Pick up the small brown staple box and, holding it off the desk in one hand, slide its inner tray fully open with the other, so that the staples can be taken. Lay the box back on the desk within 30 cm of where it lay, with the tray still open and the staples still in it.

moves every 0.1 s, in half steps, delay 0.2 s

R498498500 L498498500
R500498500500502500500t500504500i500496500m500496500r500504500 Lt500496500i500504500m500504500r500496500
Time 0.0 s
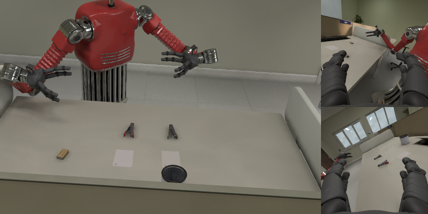C532 R407689590598507484482541411126t518426647i518574647m482574647r482426647e346734665 L525689657410507458457482589126t518574647i518426647m482426647r482574647e555717753

R502500500500508502500t500507500i500493500m500493500r500507500 Lt500493500i500508500m500508500r500492500
R504502499503514505500t500510500i500490500m500490500r500510500 L500496502t500490500i500510500m500510500r500490500
R503504497504520507500t500510500i500490500m500490500r500510500 Lt500490500i500510500m500510500r500490500
R507508494506526507500t500509500i500490500m500490500r500510500 Lt500491500i500510500m500510500r500490500
R509512494506530509500t500506500i500490500m500490500r500510500 Lt500493500i500511500m500511500r500489500
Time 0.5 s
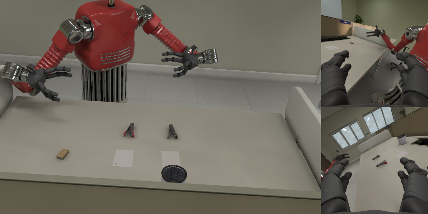C532 R408690589597510477475542413113t518435647i518565647m482565647r482435647e345734668 L525689657410507458457482589113t518565647i518435647m482435647r482565647e555717753

R509510494506530509500t500505500i500489500m500489500r500511500 Lt500495500i500511500m500511500r500489500
R507506494504526509500t500505500i500489500m500489500r500511500 Lt500495500i500511500m500511500r500489500
R505504497504520507500t500507500i500489500m500489500r500511500 Lt500494500i500511500m500511500r500489500
R503502497503514505500t500508500i500489500m500489500r500511500 Lt500493500i500511500m500511500r500489500
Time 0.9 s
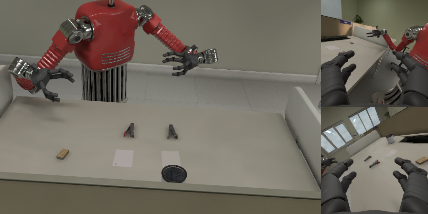C532 R409693587589517459455544422092t518444647i518552647m482552647r482448647e344734674 L525689657410507458457482589091t518556647i518448647m482448647r482552647e555717753

Rt500508500i500489500m500489500r500511500 Lt500492500i500512500m500512500r500488500
Rt500508500i500489500m500489500r500511500 Lt500491500i500512500m500512500r500488500
Rt500508500i500490500m500490500r500510500 Lt500491500i500512500m500512500r500488500
Rt500508500i500495500m500495500r500505500 Lt500491500i500505500m500505500r500495500
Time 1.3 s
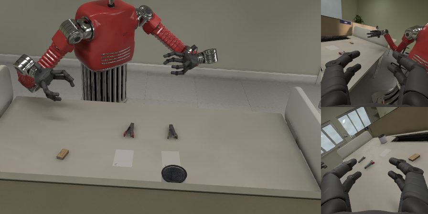C532 R410693586585521452448543427070t518453647i518539647m482539647r482461647e343734675 L525689657410507458457482589069t518547647i518462647m482462647r482538647e555717753

Rt500509500i500496500m500496500r500504500 Lt500491500i500505500m500505500r500495500
Lt500490500i500504500m500504500r500496500
Rt500509498i500484496m500484496r500516496 Lt500495500
Rt500502500i500499500m500499500r500501500 L498496500t500494500
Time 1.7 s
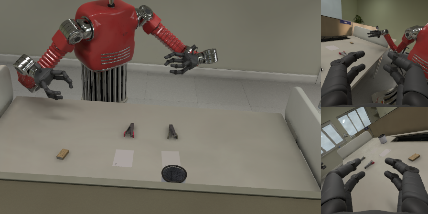C532 R410693586585521452448543427052t518464647i518532647m482532647r482468647e343734675 L525689657410507458457482589049t518535647i518470647m482470647r482530647e555717753

Rt500501500i500501500m500501500r500499500 Lt500497499i500504499m500504499r500496499
R499496502t500500501i500507501m500507501r500493501 Lt500491498i500511497m500511497r500489497
L499496502t500499500i500501500m500501500r500499500
Lt500500501i500497501m500497501r500503501
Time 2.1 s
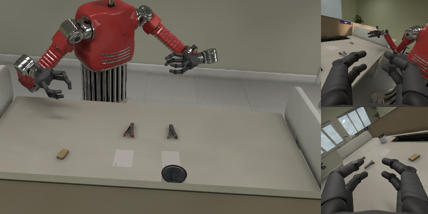C532 R410693586585521452448543427044t518468647i518528646m482528646r482472646e343734675 L525689657410507458457482589038t518529646i518474646m482474646r482526646e555717753

R498496500t500501500 Lt500502501
R498486500e499490502 L498486500e493494496
R498470500e499476502 L499468502e488480493
R499452502498502499500e496460501 L499450502498500499500i500499500m500499500r500501500e485464491
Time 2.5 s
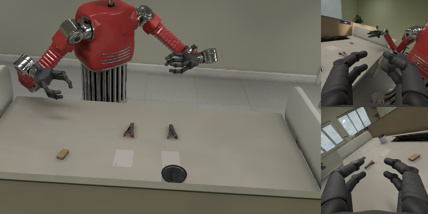C532 R410693586585521452448544427045t518469647i518530646m482530646r482470646e343733675 L525689657410507458457482589037t518527647i518474647m482474647r482526647e555716753

R499444502e493454496 L499442502e487456491
R500446502500500500500e492452494 L498444500e490454492
R500450500e495454495 L498452500e488456495
R498454500e496456499 L498456500e488456495
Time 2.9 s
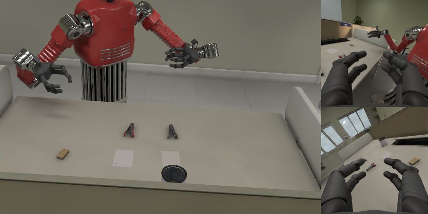C532 R409683586585520451447543427045t518469647i518530646m482530646r482470646e342724674 L525678657410507458457483589038t518527647i518473647m482473647r482527647e552708751

R498456500e496456501 L500456500e489456497
R500458500e496456501 L500456500e491456496
R500464500e497460505 L500466500e489460499
R500478500500500502500e500470508 L500480500502500501500e487472499
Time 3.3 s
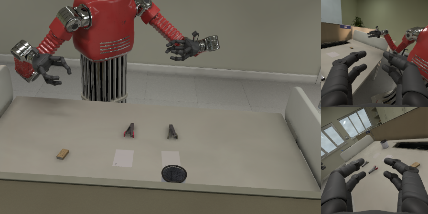C532 R409674586585520451448543427045t518469647i518530646m482530646r482470646e341715674 L525669657410507458457483589038t518527647i518473647m482473647r482527647e550698751

Re500484506
hold
hold
hold
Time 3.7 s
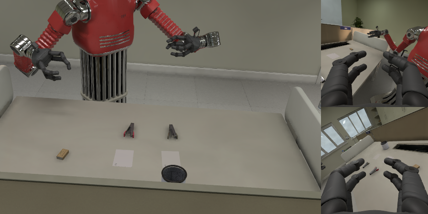C532 R410671586585521451447543427045t518469647i518530646m482530646r482470646e341711675 L525666657410507458457481589038t518527647i518473647m482473647r482527647e548695751

R499496502
R501502498500502500500 L500498498499498496500
R504512491503506503500 L502502493497494495500
R505526480506512507500 L505506488496488491500
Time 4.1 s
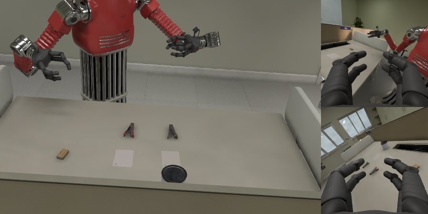C532 R410671586585521451447543427045t518469647i518530646m482530646r482470646e341711675 L525666657410507458457482589038t518527647i518473647m482473647r482527647e548695750

R509542469509520510500 L510510483494482485500
R512554458510526514500 L511512477491478482500
R514562451513530517500 L511516470491474480500
R517568446515532517500 L512518468490472478500
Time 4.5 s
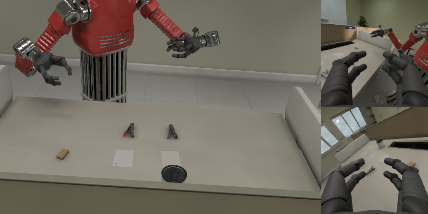C532 R411678581578528444438543435045t518469647i518530646m482530646r482470646e341711674 L527668653415513449448489584038t518527647i518473647m482473647r482527647e549695753

R517570446515532517500 L514518467490472476500
R517570444513532519500 L514518467490470476500
R515566445513532519500e544518456 L514518467490470478500
R517562444515532519500e553516449 L512520468490470476500
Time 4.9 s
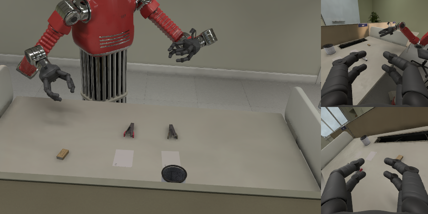C532 R414693569560542432421540454045t518470647i518530646m482530646r482470646e345712668 L530673646429521433432504573038t518527647i518473647m482473647r482527647e548697756

R517556444515532519500 L512520468490472476500
R514550443516532521500 L512518466490470476500
R513544445518530520500 L514518467490470478500
R514536443518530520500 L512520468490470476500
